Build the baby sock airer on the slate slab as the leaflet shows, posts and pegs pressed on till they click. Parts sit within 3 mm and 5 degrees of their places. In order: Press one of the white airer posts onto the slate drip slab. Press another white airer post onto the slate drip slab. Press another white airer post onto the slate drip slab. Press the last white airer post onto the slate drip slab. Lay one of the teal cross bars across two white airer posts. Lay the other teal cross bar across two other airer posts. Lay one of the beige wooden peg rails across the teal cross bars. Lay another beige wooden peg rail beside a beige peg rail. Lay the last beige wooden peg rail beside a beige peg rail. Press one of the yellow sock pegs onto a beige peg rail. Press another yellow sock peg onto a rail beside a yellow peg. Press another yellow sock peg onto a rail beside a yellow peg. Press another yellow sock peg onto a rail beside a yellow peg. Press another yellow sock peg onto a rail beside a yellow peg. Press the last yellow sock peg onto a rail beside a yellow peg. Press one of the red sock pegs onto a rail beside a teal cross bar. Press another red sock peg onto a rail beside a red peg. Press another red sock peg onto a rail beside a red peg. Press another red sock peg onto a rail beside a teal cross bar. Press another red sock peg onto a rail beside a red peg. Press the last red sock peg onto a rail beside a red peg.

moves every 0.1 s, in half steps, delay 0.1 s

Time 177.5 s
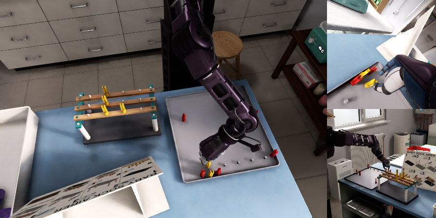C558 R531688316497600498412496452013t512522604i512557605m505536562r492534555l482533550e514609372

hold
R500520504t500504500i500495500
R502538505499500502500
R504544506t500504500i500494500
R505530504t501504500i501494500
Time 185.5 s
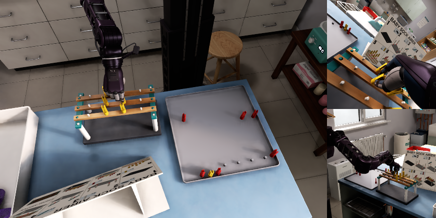C558 R458662363499600494507494400000t513529604i514546606m505538554r491535548l482535544e432613451

R503494499t500496500i499503499
R503490499t500492500i499510499m500500501r500500501l500500501
R503482499t500493500i499510500m500498503r500498502l500498502
R504468500t500498500m500500503r500499505l501498503
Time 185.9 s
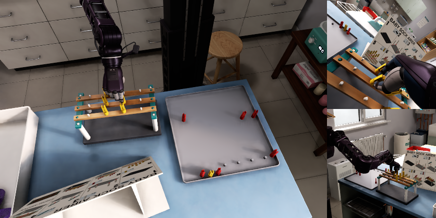C558 R458660363499600494507494400011t512522604i513554605m506537556r492534549l482534545e432612451

R510452496m500500502l501498503
R523440486m500500502r500500503e495484476
R538434475502498501500m500500502r500500502l500500501e496488457
R560448458r500500502l500500501
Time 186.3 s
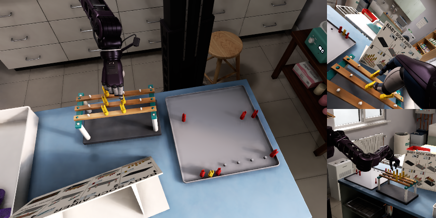C558 R461650361499600494507494400012t512522604i513557605m506537559r492534554l482532548e431609447

R579468444500498500500m500500502l500500501
R590496433500498500500l500500501
R595512431500496500500m500500502l500500501e516440377
R595528431e526426372
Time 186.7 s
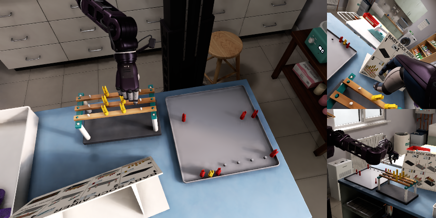C558 R477647349499600495509495401012t512523604i513557605m506537561r492534555l482532549e432601426

R594538434501496498500m500500502l500500501e541430372
R593546436e557444376
R592550438501496498500
R590554439
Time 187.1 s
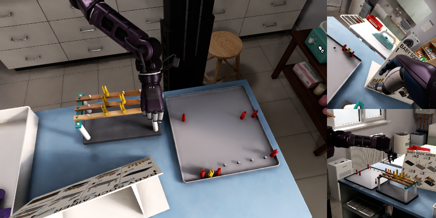C558 R494655336500600496511496401012t512523604i513557605m506536562r492534555l482532550e442590402

R588556439
R585558440498498499500
R584562441
R584564443501496498500
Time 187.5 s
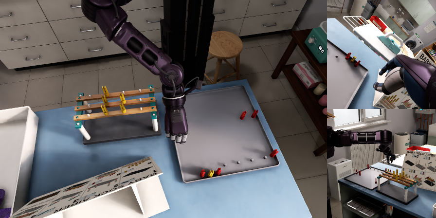C558 R510666324500600496512496401012t512523604i513557605m506536562r492534555l482532550e460589384

R581564444e594548445
R578564446e591554457
R572566450498498499500e592554466
R560558458e586542475
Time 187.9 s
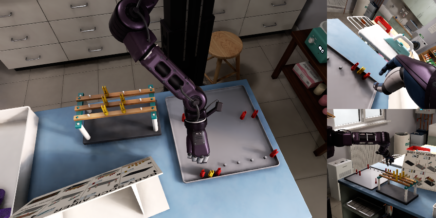C558 R525679313501600497514497401012t512523604i513557605m506536562r492534555l482532550e478598374

R546548467e571538484
R531536478
R519528486
R509514495
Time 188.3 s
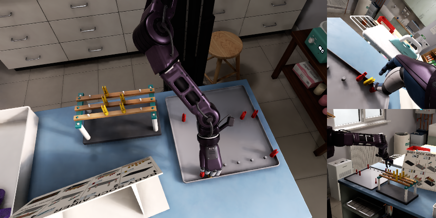C558 R532687308501600497514497401012t512523604i513557605m506536562r492534555l482532550e490604372

hold
hold
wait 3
R498500504
hold
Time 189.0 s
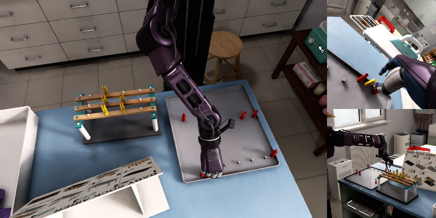C558 R533687308501600496515496401012t512523604i513557605m506536562r492534555l482532550e490605372

R498498504
hold
hold
hold
R503520503500498500500t500504500i500495500
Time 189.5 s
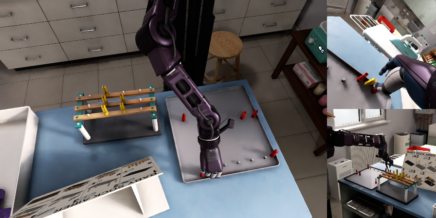C558 R532687308501600496514496401012t512523604i513557605m506536562r492534555l482532550e490605372

R503540503
R502544505499496502500i500495500
R501530503t500503500i501495500
R501514503i501495500
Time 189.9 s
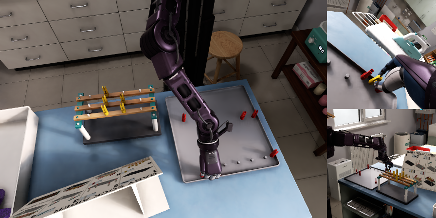C558 R532695308500600496517496401005t513527604i513551605m506536562r492534555l482532550e493610373

R501504503t500503500i501495500
Rt500503500i500495500
Rt500503501i500495500
Rt500501500i500497499
